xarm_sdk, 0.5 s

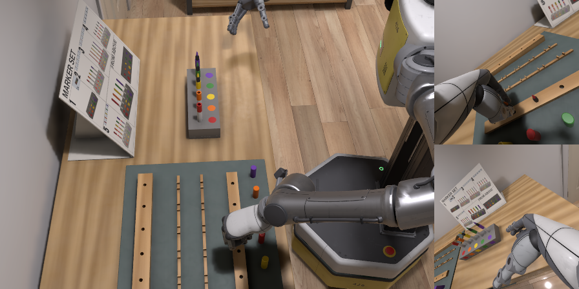R 526 -186 140, -2 90 -43, 91 -16 -38, 104, tips 9 -10 133, 25 112 135, 6 113 135, -11 113 131. L 481 544 67, 1 1 -100, -96 -26 -1, 1, tips 16 -37 134, 17 -61 136, 7 -47 74, -11 -45 65. Base. Camera 460 1104 1145, 8 -62 -78, -99 -13 0
right.set_servo_cartesian([525.9, -185.6, 139.7, -138.5, -55.3, 44.0])
right.set_gripper_position(850)
right.move_thumb(8.8, -10.0, 133.1)
right.move_index(24.8, 112.3, 134.9)
right.move_middle(6.5, 112.7, 135.3)
right.move_ring(-11.4, 113.1, 131.3)
left.set_servo_cartesian([480.8, 544.0, 66.9, -179.6, 0.2, -74.8])
left.set_gripper_position(7)
left.move_thumb(16.3, -37.1, 134.1)
left.move_index(17.4, -61.3, 136.0)
left.move_middle(7.2, -47.0, 73.5)
left.move_ring(-10.6, -44.6, 64.9)
base.move(0.0, 0.0, 0.0)

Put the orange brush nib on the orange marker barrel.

right.set_servo_cartesian([526.1, -185.8, 139.5, -138.5, -55.3, 44.0])
right.move_index(24.9, 112.2, 134.9)
right.move_middle(6.5, 112.7, 135.4)
right.move_ring(-11.4, 113.0, 131.4)
left.set_servo_cartesian([518.2, 446.2, 111.5, -179.6, 0.2, -80.5])
left.set_gripper_position(0)
left.move_thumb(16.3, -43.9, 132.2)
left.move_index(18.1, -55.7, 134.0)
left.move_middle(7.1, -47.0, 72.9)
left.move_ring(-10.6, -44.6, 63.8)
